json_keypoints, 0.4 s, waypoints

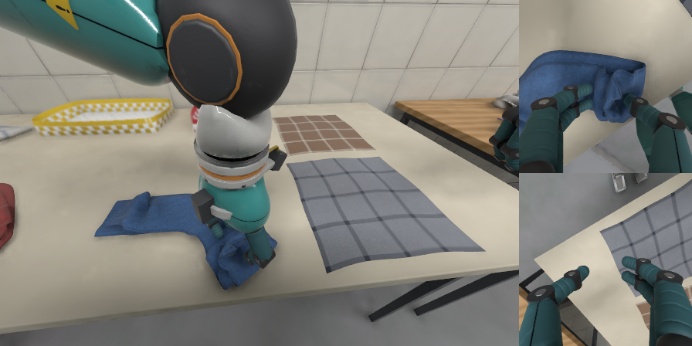R 367 -355 927, 0 -1 -100, 33 94 -1, 45, tips 0 -32 146, 12 30 147, -12 30 147. L 331 37 807, 9 9 -99, -70 -70 -13, 41, tips 0 33 145, 12 -26 146, -12 -25 147. Base. Head 0 40. Camera 193 0 1050, 77 0 -64, 0 -100 0
{"right": {"points": [367.8, -353.8, 1047.3, 356.7, -385.1, 927.5, 378.2, -324.0, 927.1], "thumb": [0.0, -31.5, 145.6], "index": [11.5, 30.4, 147.0], "middle": [-11.5, 30.4, 146.7]}, "left": {"points": [320.6, 26.2, 926.1, 309.4, 15.8, 803.2, 352.3, 58.6, 810.9], "thumb": [0.0, 32.5, 145.1], "index": [11.5, -25.8, 146.2], "middle": [-11.5, -25.4, 146.6]}, "base": [0.0, 0.0, 0.000], "head": [-0.002, 0.697]}

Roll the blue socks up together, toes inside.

{"right": {"points": [367.8, -354.0, 1047.3, 356.7, -385.4, 927.5, 378.3, -324.0, 927.1], "thumb": [0.0, -31.6, 145.5], "index": [11.5, 30.5, 147.0], "middle": [-11.5, 30.5, 146.6]}, "left": {"points": [311.2, 18.0, 953.8, 303.5, 10.8, 829.4, 351.4, 57.8, 842.6], "thumb": [0.0, 34.7, 145.1], "index": [11.5, -31.5, 146.2], "middle": [-11.5, -31.5, 146.6]}, "base": [0.1, 0.1, 0.000], "head": [-0.003, 0.697]}
